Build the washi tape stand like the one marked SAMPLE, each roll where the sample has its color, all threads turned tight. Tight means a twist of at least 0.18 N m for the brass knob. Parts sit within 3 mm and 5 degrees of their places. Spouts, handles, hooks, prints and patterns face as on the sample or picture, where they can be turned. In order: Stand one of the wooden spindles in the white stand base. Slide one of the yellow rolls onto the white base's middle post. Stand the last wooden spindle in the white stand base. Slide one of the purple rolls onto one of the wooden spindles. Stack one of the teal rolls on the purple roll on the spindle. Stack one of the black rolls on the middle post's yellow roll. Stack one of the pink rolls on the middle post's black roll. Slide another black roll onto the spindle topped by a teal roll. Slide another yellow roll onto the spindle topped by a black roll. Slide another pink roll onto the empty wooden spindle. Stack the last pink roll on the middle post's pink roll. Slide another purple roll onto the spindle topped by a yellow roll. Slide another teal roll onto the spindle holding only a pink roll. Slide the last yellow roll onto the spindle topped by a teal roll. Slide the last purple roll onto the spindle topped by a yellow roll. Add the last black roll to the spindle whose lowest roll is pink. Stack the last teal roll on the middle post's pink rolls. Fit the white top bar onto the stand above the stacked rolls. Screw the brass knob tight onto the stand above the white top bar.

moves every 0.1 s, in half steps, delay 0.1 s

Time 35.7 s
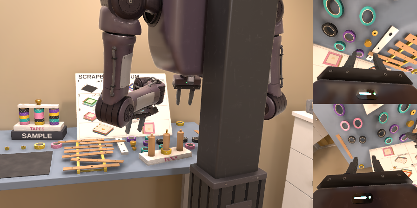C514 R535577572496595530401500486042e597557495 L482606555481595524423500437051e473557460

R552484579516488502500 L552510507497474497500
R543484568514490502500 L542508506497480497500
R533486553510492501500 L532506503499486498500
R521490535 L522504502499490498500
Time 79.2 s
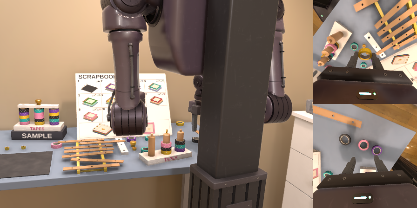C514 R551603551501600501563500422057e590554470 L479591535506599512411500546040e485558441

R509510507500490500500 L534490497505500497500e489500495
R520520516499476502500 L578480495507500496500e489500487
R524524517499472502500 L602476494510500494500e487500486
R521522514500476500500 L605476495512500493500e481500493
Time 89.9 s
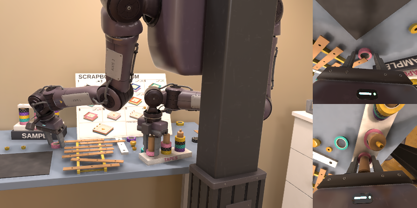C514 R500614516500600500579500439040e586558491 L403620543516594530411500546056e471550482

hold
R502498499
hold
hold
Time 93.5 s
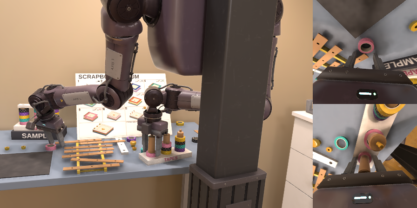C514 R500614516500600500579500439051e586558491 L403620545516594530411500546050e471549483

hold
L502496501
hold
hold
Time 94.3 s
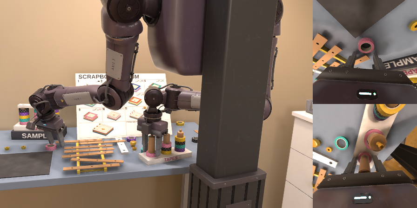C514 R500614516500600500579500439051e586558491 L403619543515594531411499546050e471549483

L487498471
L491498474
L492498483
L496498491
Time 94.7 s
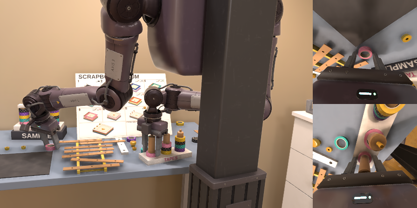C514 R500614516500600500579500439051e586558491 L400620538515594531411499546050e471550481

hold
hold
L501498498500500500487
hold
hold
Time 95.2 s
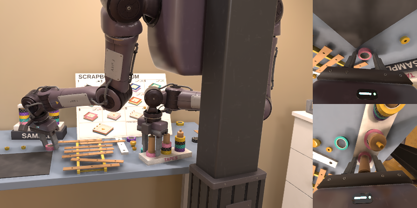C514 R500614516500600500579500439051e586558491 L399620537516594531411500546050e470550481

hold
hold
hold
hold
L502496499499500502496
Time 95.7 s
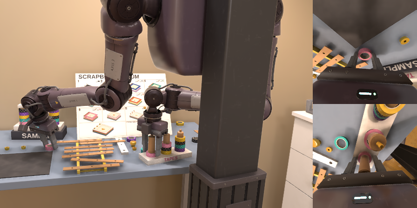C514 R500614516500600500579500439051e586558491 L399620537516594531411500546041e470550481

hold
hold
hold
R502484499 L506486500501500498500
R502466499 L515470498499500498500
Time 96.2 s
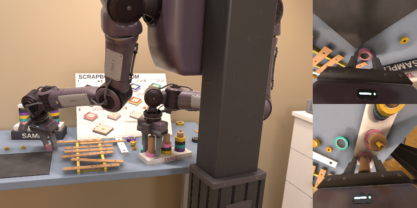C514 R500614516500600500579500439051e586558491 L399619537515594530411499546041e470550481

R502438499 L539458494496500501500
R504414499 L565452491493500504500
R514402502 L586458489488502505500
R526406510 L597468488486502506500
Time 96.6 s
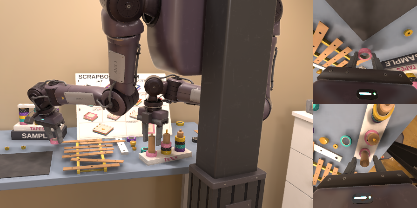C514 R500601516500600500579500439051e584558486 L407611536514595527411500546041e477553476

R550430521 L601474489486500506500
R576458532500500500503 L601476489486500506500
R591486538 L601476487488500507500
R597504540501500498504 L601476487488500505500
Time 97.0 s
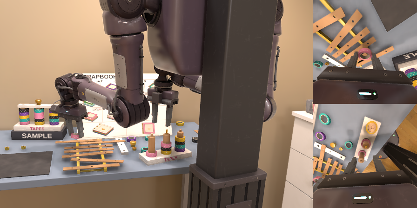C514 R511585521499600500579501439051e585557477 L428605534509598517411500546041e485557459

R599510541 L601478487491500504500
R597510540 L599478487493500502500
R596510542 L599478487e479498457
R596512542 L599476489501502498500e481496463
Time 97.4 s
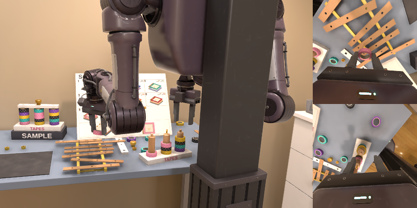C514 R533586530500600500579500439055e592553467 L451600531505599510411500546041e482558444

R593522539 L597476488503502497500
R586538535500500500503 L597476488505500495500
R563562526 L599476489510500494500
R539582517 L599476489512500493500
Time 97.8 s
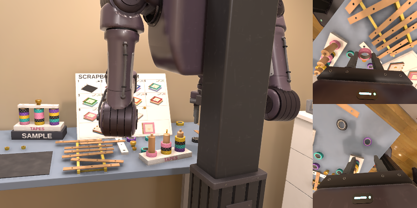C514 R553592539500600499579500439055e589549458 L473595529506599512412500547041e479557436

R520576510 L599476489513500491500
R508560502 L598476491515500492500
R500536500 L599478489515500492500
R499518498 L594478489515500492500
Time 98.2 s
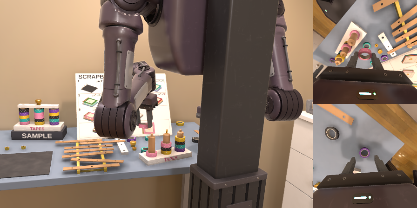C514 R559608542500600499579500439058e592549459 L495590527511597522412500547041e477556430

L577484491512500493500
R499502498 L556494493507502496500
L533500495
R500500500 L516504496501500498500
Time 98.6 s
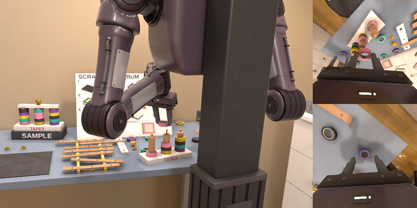C514 R558610541500600500579500439058e594549460 L512587525516594530412500547041e471555430

L507504498
hold
hold
hold
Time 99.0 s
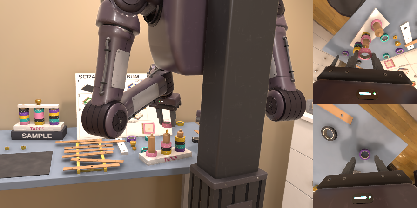C514 R559610542500600500579500439058e594549460 L515587525516594530412500547041e471555430

hold
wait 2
R499498498 L499500498
hold
R499500498 L499500498
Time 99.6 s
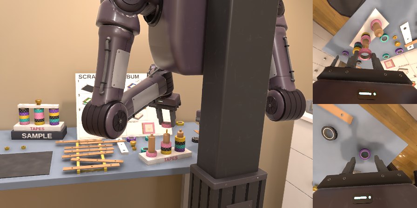C514 R558610542500600500579500439058e594549460 L514588525516594530412500547041e471555430

hold
hold
R500508500 L501514498
R500518500 L500530500502500501500
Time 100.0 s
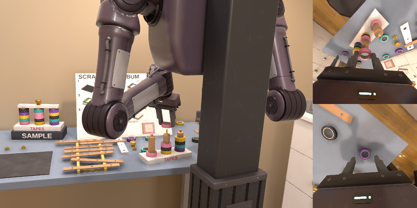C514 R558611541500600500579500439058e594549460 L514588525516594530412500547041e471555429

R500524500 L500538500
R500526500502500501500 L500540500
R502526501 L501544498
R501526498 L501544498
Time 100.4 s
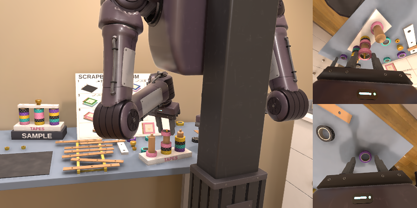C514 R558616542500600500579500439058e597550462 L514597525516594531412500547041e479554424

R501518498 L501532498
R501510498 L499516498
L499506498
R499500498
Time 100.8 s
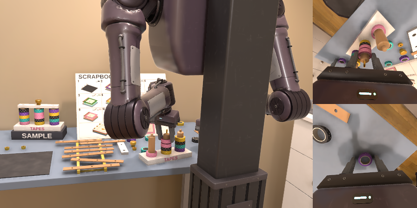C514 R558620542500600500579500439058e599550464 L514603525516594531412500547041e485553421

hold
R501500498500500500480 L501498498500500500510
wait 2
L499500498
hold
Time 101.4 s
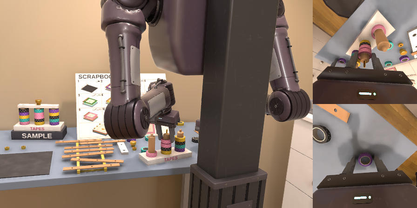C514 R558620542500600500579500439050e599550464 L514603525516594531412500547045e486553421

R499498498500500500497
hold
hold
hold
R501486498 L501486498
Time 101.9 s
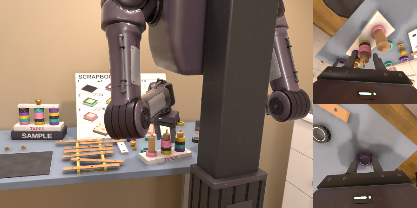C514 R558620542500600500579500439040e599550464 L514603525516594531412500547051e486553421

R499468498 L499470498
R493446496 L490448497500496500500
R483426493 L479432494502490501500
R466418488 L455440489502480499500
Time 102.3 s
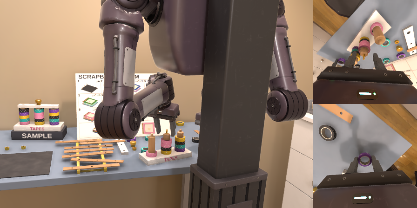C514 R557611542500600500579500439040e596550462 L513595525515594531411500545051e480554424

R449422481e498506508 L432460485502468499500
R436432478e507512525 L416484482504460499500
R426444475e500516535 L409502484505456497500
R422454474 L409512484504456499500e564482443
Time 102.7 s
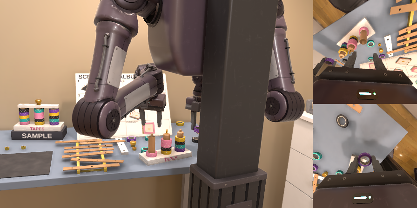C514 R545595538500600500579500439040e595551463 L497588522508593537402500521051e468553421

R424464474 L407514484506456502500e580480454
R440482479 L409520484506456502500e598478463
R459500484 L415526484504460501500
R477508492 L437530486503472503500
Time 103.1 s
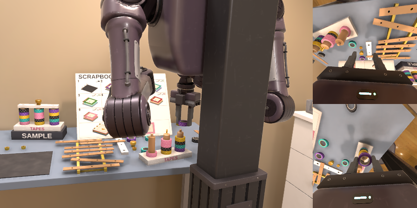C514 R530589533500600501579500439040e593554472 L477591519495591541401501488051e487548410

R493508496 L463530492501482502500
L483522495
R501502498 L495514496
hold
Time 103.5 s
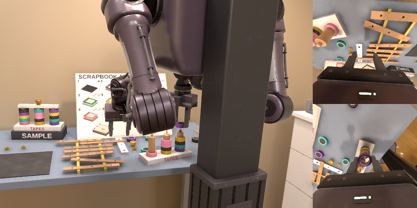C514 R528591532500600500579500439040e592555473 L469597517490591541403500476051e501545410

L501502498502498501500
hold
L501500496500500500500
hold
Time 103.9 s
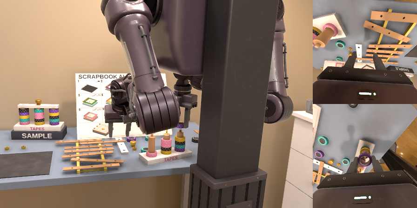C514 R528591532500600500579500439040e592555473 L469598517489591541403500476051e503544410

L501498498
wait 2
R501512496
R503528497
R503536497
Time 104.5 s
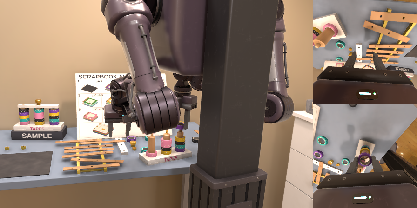C514 R528593532500600500579500439040e593555473 L469597517490591541403500476051e502544410

R502538499
R501530498
R501518498500500500511
R501508498
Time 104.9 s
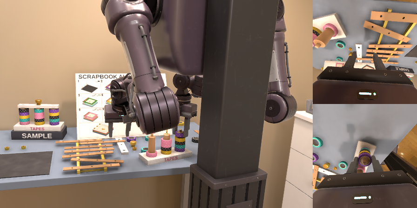C514 R528600532500600500579500439040e596555474 L469597517490591541403500476051e502544410

hold
hold
hold
hold
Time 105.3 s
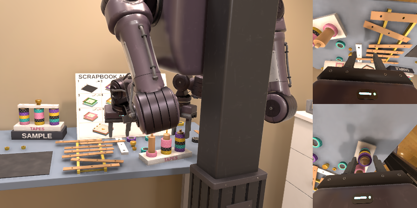C514 R528601532500600500579500439051e596555475 L469597517490591541403500476051e502544410

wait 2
R504484501500502500500 L512504508498498499500
R512470510500506500500 L528512518494498498503
R532470532500516500500 L546522534491496495500
R553480555500528500500 L563530547489490495506e426552585
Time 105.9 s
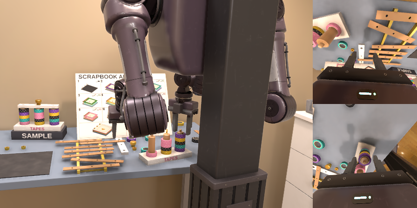C514 R530597534500600500577500436051e595555474 L473599520490592538403500475051e497547413

R566494567500536500500 L574536554487480496500e436550621
R570506570500538500500 L574536554485470496500e471536637
R558510560501532498500 L560526546487466496500
R544508544502524499500 L546518534491470495500
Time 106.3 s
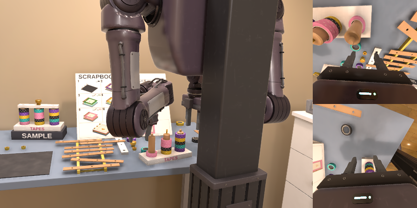C514 R544597549500600499557500418051e589555472 L489607532487595527409500458057e485557436

R526504524502514501500 L529512516495482496500
R512502508500506500500 L515504504499492498500
R502500501 L504500499
R500498500502502499500 L500500500
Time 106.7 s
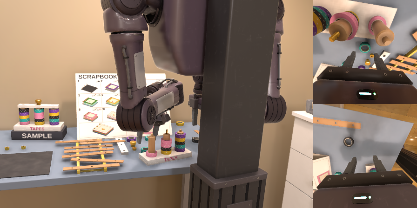C514 R549598554500600499549500413051e587555473 L494609536486596522415500447057e489558449

hold
R501498498500500500500
L501500498500498500500
hold
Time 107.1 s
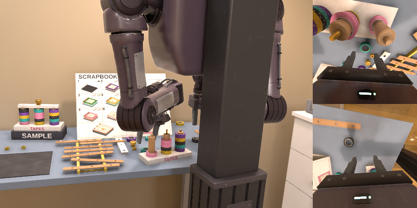C514 R549598554500600500549500413051e587555473 L494610537486597522415500447057e489558449

L499498498500500500500
hold
hold
L499512498
L499526498
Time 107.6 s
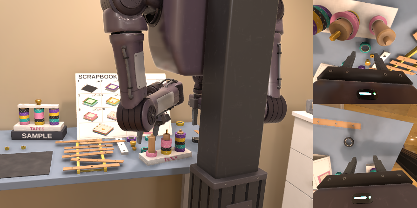C514 R549598554500600500549500413051e587555473 L494610537486597522415500447057e490558449

R501500498 L499536498
L498538499
L501530498
L501518498
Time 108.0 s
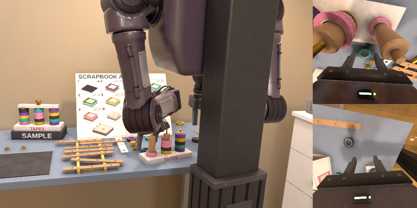C514 R549598554500600500549500413051e587555473 L494618536486597522415500447057e494557445

hold
hold
hold
L499500498500500500481
hold
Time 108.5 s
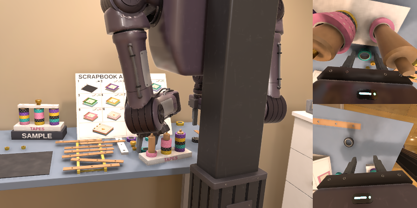C514 R549598554500600500549500413051e587555473 L494620537486597522415500447057e495557444

L501498498
hold
hold
hold
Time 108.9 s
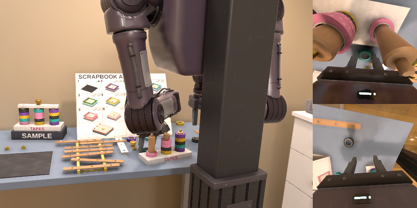C514 R549598554500600500549500413051e587555473 L494620537486597522415500447040e495557444

L499500498500500500496
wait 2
L501498498
hold
R498500506500504500500 L501492498
R495502519500510500500 L499480498
R493502531500514500500 L498470499
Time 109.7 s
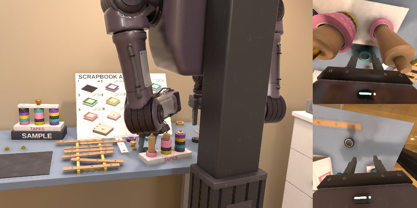C514 R549598555500600500547500412051e587556474 L494619536486597522415500447040e495557444

R493504540500516500500 L498464499
R492506541500518500500 L500458500
R492504541500518500500 L506452508502502499500e399506542
R492506552501522502503 L504448499e319492567
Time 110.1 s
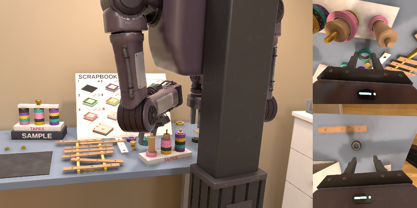C514 R547599564500600499535499406051e584557482 L495610537487596523415501447040e490558448

R487508569501530502500 L494440484498504499500e309466581
R483510582500536500500 L495430474496510499500e355454556
R484512593501538502500 L506430458496524499500e405464504
R487512598502540507500 L516440442498538501500e442480463
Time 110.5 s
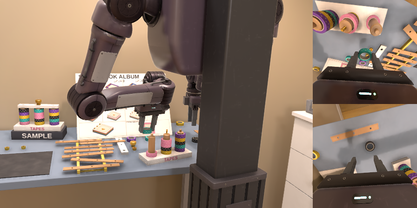C514 R544602581499600499512499401054e579558495 L494596534488596524412501453040e453552462

R485510596501542511500 L522460431500548500500e468494437
R483510597502544513500 L519480433500548500500e489502422
R482514601505542518503 L515494446500538500500
R482514601507542521500 L510502463500528500500
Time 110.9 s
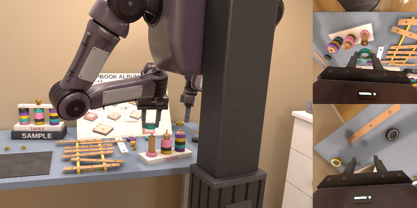C514 R541605604490599502479500402054e571555513 L498589520496597525401500485040e444549450

R482514601510542522500 L507506481500516500500
R483512597512540522500 L505506491500506500500
R487510584512536518500 L504504495500502500500
R490506564511528513500
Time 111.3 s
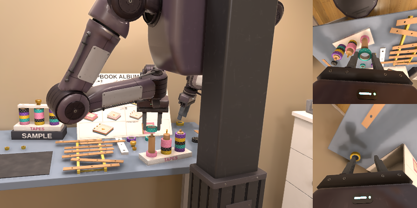C514 R537608626476596513450499413057e563547527 L500590517499597526400500496040e445550443

R494504542508520509500
R495502524505512505500
R499500512
hold
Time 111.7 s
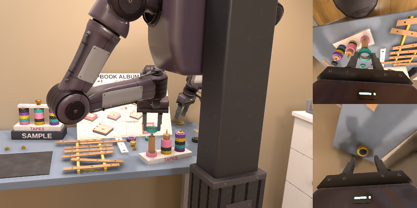C514 R535609635473594520439499421057e561543534 L500590517499597526400500496040e445550442

hold
hold
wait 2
R501500498 L501500496
R501506498 L501510496
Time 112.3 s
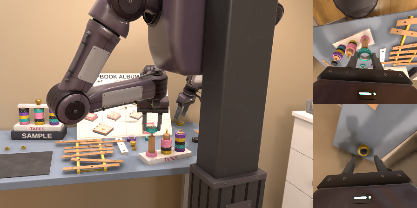C514 R535610635473594521439500421057e561542535 L500590517499597526400500496040e445550442

R502512499502502499500 L503524497
R504516499 L504534499
R502518499 L502542499
R502520501 L502546499501500502500
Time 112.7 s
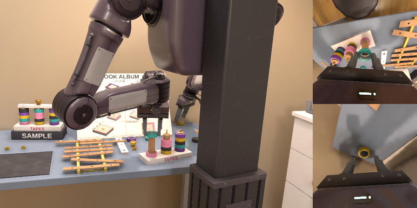C514 R536613635474594522438501421057e561542535 L500597517500597525400501496040e451552438

R502524499 L501548498
R502520499 L498546499
R501514498 L501542498
R501508498 L501528496
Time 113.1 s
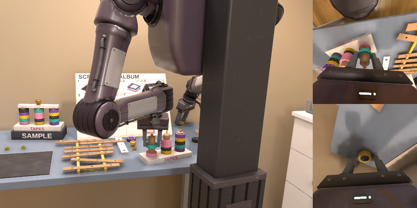C514 R536618635474594522439501421057e562541537 L500607517499597525400500496040e467554426

R501506498 L499514498e538496482
R499502498 L499506498e526498491
Le509500498
hold
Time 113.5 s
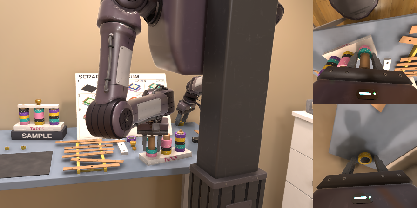C514 R536620635474594522439501421057e563540538 L500611517499597526400500496040e475553421

R501498498500500500481 L500498500500500500510
hold
hold
hold
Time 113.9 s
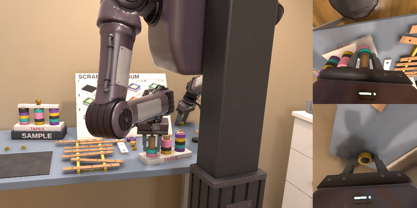C514 R536620636474594521439501421057e563540538 L500611517498597526400499496046e475553422

hold
hold
R499498496500500500496
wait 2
Le498502499
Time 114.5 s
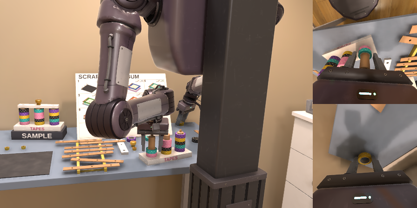C514 R536620635474594521438501421040e563540538 L500611517498597526400500496050e475553422

Le481500501
Le466498503
Le462496502
Le466496503
